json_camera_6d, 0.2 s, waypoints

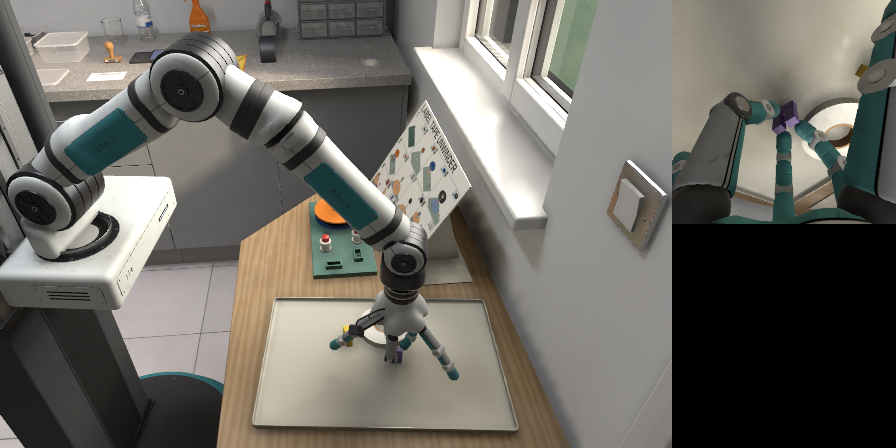R 114 239 972, 1 80 60, 31 -58 75, 25, tips 0 -21 146, 111 -36 131, 12 17 146, -12 17 146, -112 -36 129. Base. Camera 820, -2 -80 -60
{"arm": {"position": [0.114, 0.239, 0.972], "rotation": [-0.949, -0.181, 0.258, 0.315, -0.576, 0.754], "gripper": 0.025, "thumb": [0.000, -0.021, 0.146], "index": [0.111, -0.036, 0.131], "middle": [0.012, 0.017, 0.146], "ring": [-0.012, 0.017, 0.146], "little": [-0.112, -0.036, 0.129]}, "base": [0.000, 0.000, 0.000]}

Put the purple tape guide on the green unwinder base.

{"arm": {"position": [0.114, 0.242, 0.975], "rotation": [-0.949, -0.177, 0.260, 0.315, -0.579, 0.752], "gripper": 0.025, "thumb": [0.000, -0.021, 0.146], "index": [0.113, -0.037, 0.128], "middle": [0.012, 0.017, 0.147], "ring": [-0.012, 0.016, 0.146], "little": [-0.113, -0.036, 0.129]}, "base": [0.000, 0.000, 0.000]}
